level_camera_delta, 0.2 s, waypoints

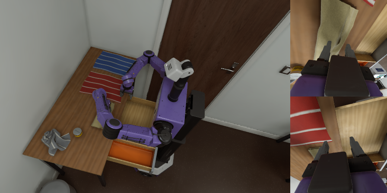R 8 1165 795, 0 100 -1, 98 0 -22, 70. L -135 1193 660, 19 98 -4, 98 -19 -8, 47. Base. Camera 1365, 11 82 56, 99 -14 0

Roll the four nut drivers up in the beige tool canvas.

R500500500 L505503500502511498500 B500500500
